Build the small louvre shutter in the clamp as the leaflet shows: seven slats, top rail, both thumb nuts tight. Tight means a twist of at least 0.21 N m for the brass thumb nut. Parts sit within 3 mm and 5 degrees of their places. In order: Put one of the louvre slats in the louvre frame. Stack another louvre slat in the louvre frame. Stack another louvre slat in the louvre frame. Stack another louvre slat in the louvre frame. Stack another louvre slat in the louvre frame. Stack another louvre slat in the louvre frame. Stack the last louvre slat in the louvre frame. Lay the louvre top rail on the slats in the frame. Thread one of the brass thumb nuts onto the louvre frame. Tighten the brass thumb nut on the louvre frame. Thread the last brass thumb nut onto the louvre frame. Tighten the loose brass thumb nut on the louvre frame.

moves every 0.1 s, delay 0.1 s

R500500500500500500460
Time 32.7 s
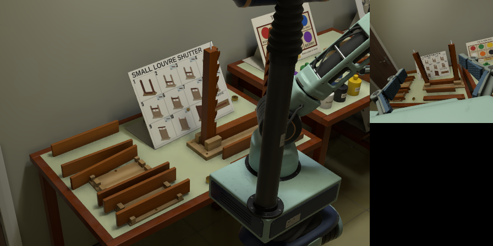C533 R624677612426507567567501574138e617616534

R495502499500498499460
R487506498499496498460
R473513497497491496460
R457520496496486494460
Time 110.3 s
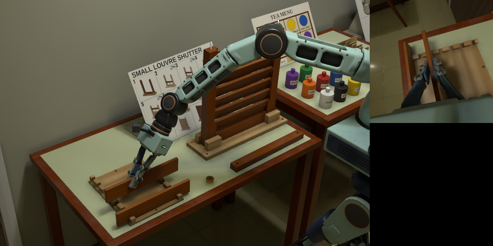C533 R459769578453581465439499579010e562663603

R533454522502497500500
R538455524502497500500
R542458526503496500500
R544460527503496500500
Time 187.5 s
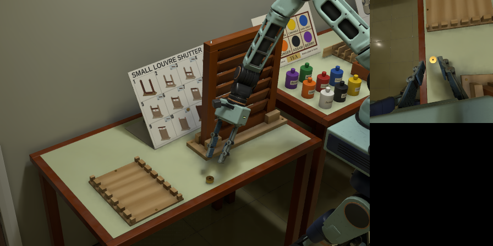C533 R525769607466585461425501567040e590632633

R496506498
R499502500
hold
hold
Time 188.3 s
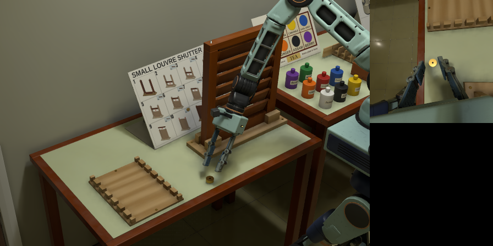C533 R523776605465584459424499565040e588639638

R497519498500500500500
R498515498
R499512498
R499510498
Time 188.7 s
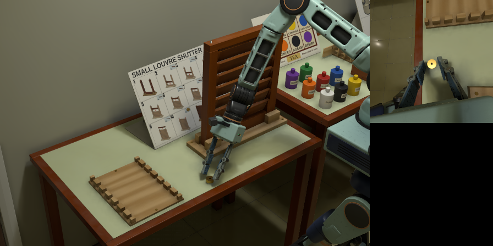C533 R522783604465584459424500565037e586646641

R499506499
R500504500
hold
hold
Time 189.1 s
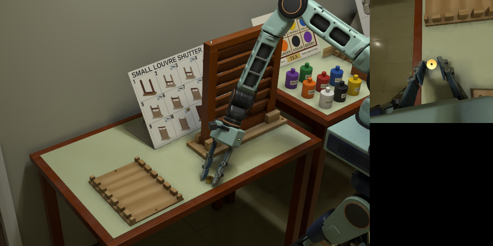C533 R522787604465584459424500565037e585650642

hold
R500500500500500500487
hold
hold
hold
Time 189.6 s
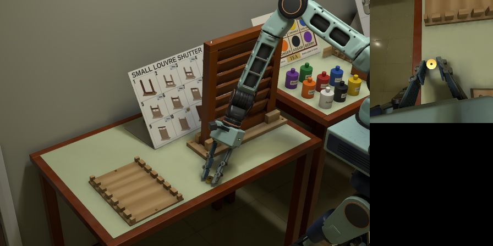C533 R522787604464584459424500565027e585650643

R500500500500500500494
hold
hold
R500494500
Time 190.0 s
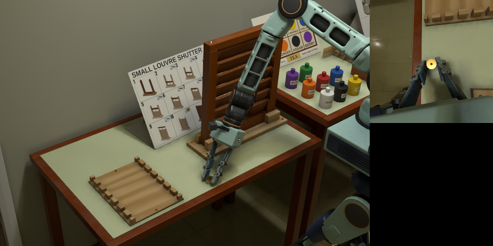C533 R522787604464584459424500565027e585650643

R500487499500498500500
R502477496501493499500
R503469493502487499500
R505464490503481499500
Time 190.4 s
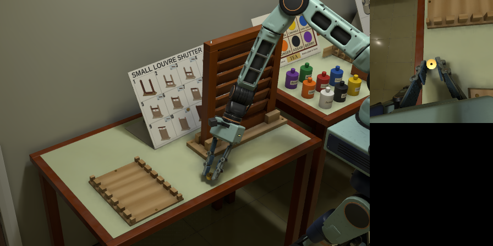C533 R522781603466584458421499562027e585644638

R506463488503476498500
R506462487504473498500
R506463488504471499500
R506463490503471499500
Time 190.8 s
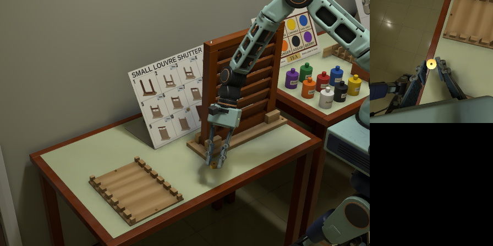C533 R524765598482587454406498533027e583631622

R506464492503471500500
R505465494503471500500
R504465495502471500500
R502466497501471500500
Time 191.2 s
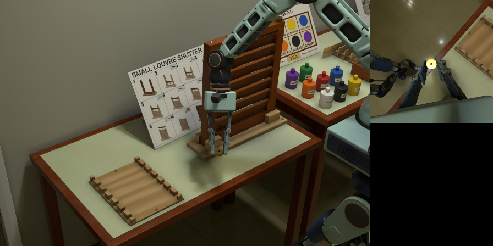C533 R527750595502590456400497490027e585624613

R502467498501471500500
R502467499501471500500
R502467500501472501500
R501467502501471501500
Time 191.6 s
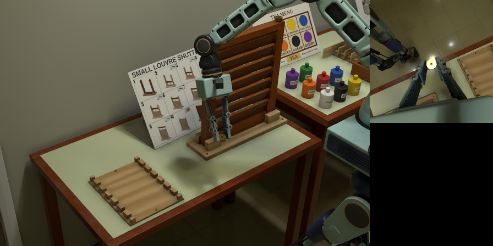C533 R529735594519591462414498450027e586622609

R501469504500472500500
R500469505500472499500
R499468507500471500500
R499469508500472500500
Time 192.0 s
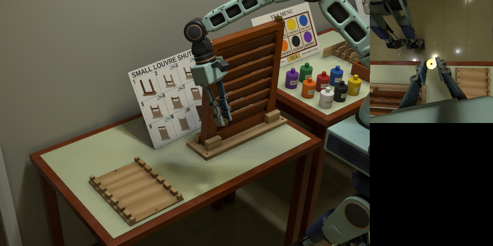C533 R529721596532591474442497418027e586621606

R499470510500472499500
R497471512500471499500
R497472514500471499500
R497472516500472499500
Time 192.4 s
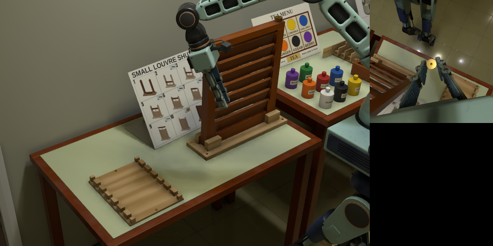C533 R528707600540591490481497402027e585621604

R496473517501472499500
R496474518501472498500
R496475519501471498500
R495476522501471498500
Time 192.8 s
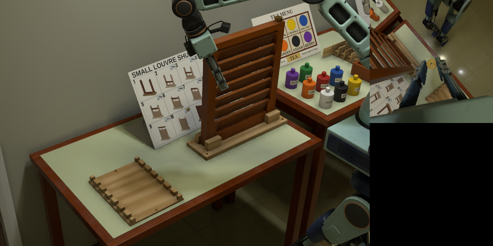C533 R527695607542591508523498403027e585621602

R495477524502472498500
R494478526502472499500
R494479527502471499500
R494482529503472499500
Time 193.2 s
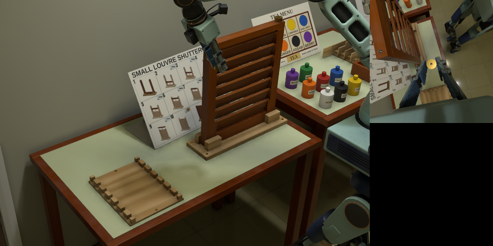C533 R525685618537589526562498421027e587619601

R493484530504472499500
R493485532504472499500
R494486533504472499500
R495490531504475499500
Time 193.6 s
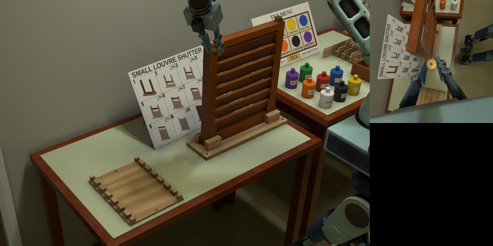C533 R522678631524587543588499453027e593613602

R496494525503480500500
R497496518502486500500
R498497511502491500500
R499499505
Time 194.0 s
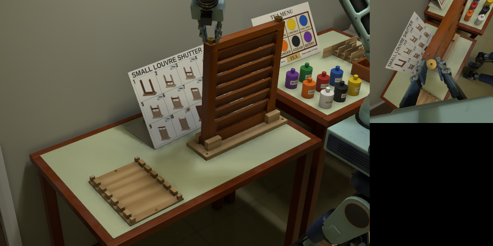C533 R520675642510585552598500482027e601608604

R500500501
hold
hold
R500500503
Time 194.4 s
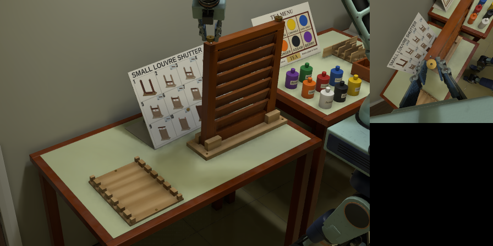C533 R520675643508584554599500485027e602608604

R501501507
R502501513499500500500
R503502516
R503503514
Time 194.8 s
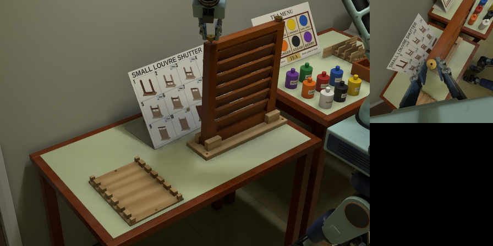C533 R521675647508585553599500485027e602608605

R502505509
R500505503
R500505501
R500504500
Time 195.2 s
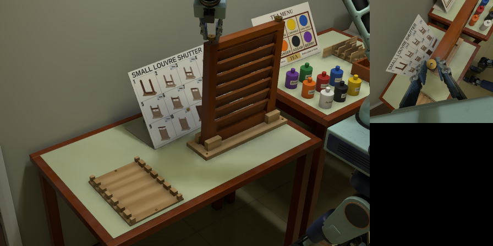C533 R521677650508585553599500485027e603608606

R500503500
hold
hold
R501501500500500500510
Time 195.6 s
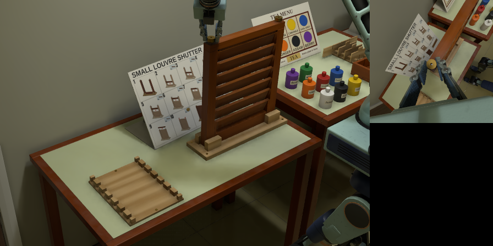C533 R521678650508585553599500485027e602608606

hold
hold
hold
R499500500498497500500
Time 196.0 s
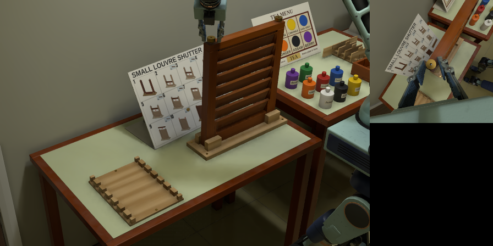C533 R522678650508584553599500485037e603608606

R500500500496494500500
R501499501492488500500
R500499501487480500500
R501499502483474499500
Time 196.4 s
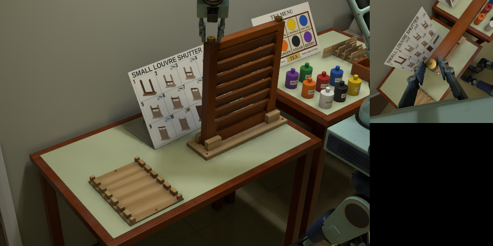C533 R521678650501589546600499499037e606606608

R501500502481471496500
R500500502480470494500
R499501502481469492500
R499501502484469492500
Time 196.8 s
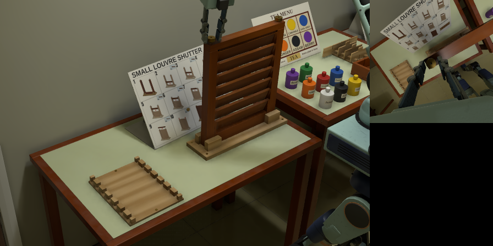C533 R522678651494598517591498542037e611606616

R499502501488470493500
R500501501493475494500
R500500500497483497500
R500500499499490499486
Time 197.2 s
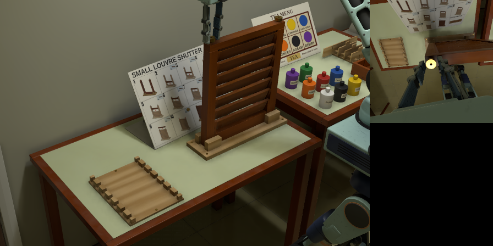C533 R522679652500600501567499575037e606614626

hold
hold
R500500501500500500500
hold
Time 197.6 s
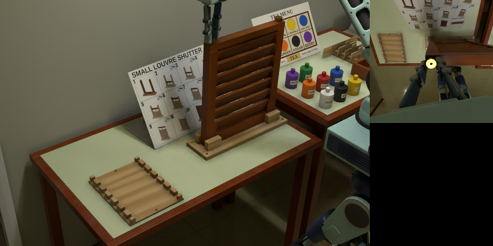C533 R522679652501600500562500579027e605615627

R500500500500500500494
R500500500500504500500
R500500500500512500500
R500500500500525500500
R500500500500539500500
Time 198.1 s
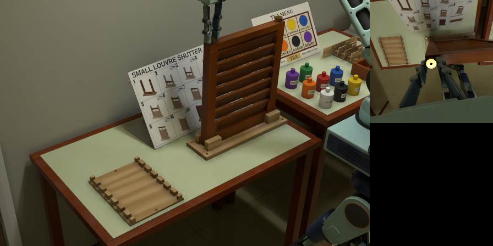C533 R522679651501600500571500570027e605615627

R500500501500549500500
R500500501500554500500
R500500501500557500500
R500500501500556500500
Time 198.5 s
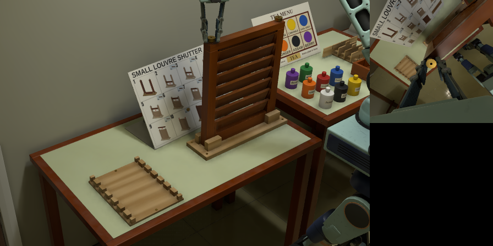C533 R521679651500600499600500504027e604613624

R501500501501556500500
R501500501501555499500
R501500500500557499500
R501500500500555500500
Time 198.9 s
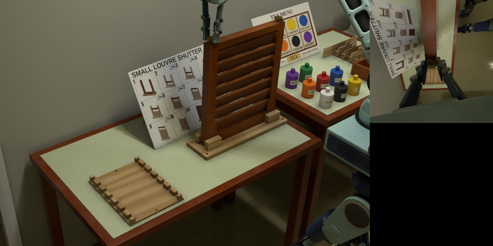C533 R521679652500600500570500428027e603612620

R501500500500555500500
R501500500500556500500
R501500500500556500500
R501500500500555500500
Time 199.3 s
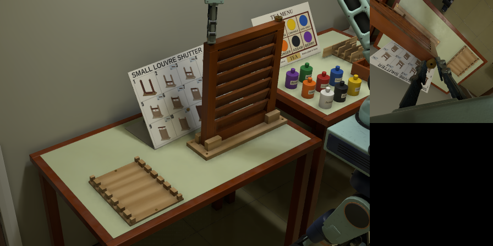C533 R521679652499600500493500400027e602611616

R501500500500556499500
R501500500500556499500
R501500500500555500500
R501500500500556500500
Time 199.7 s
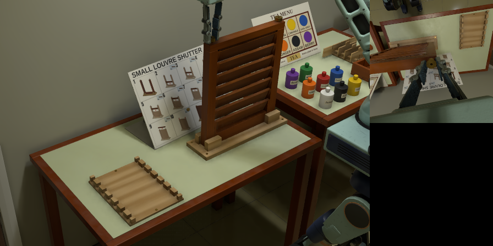C533 R521679651500600500421500438027e600611613

R501500500500555500500
R501500500500556500500
R501500500500555500500
R501500500500555500500
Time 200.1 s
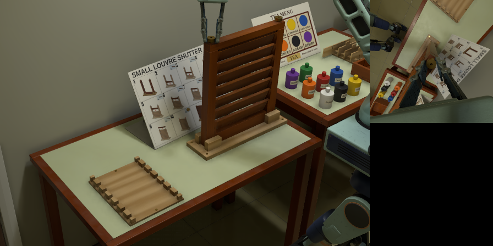C533 R521679651500600500401500517027e599611610

R501500500500556500500
R501500500500556500500
R501500500500556500500
R501500500500556499500
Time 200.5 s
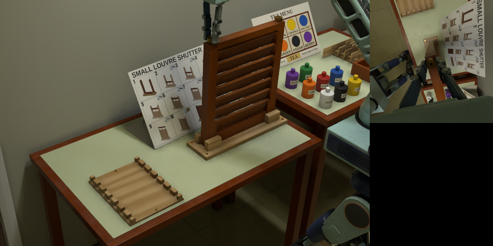C533 R521679651500600500446500584027e597612607

R501500500500549499500
R501500500500539499500
R501500500500525500500
R501500500500511500500
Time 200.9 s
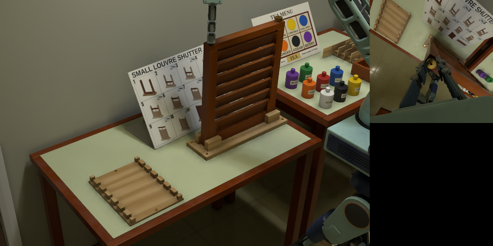C533 R521679651500600499509501600027e595613605

hold
hold
R501500500500500499510
hold
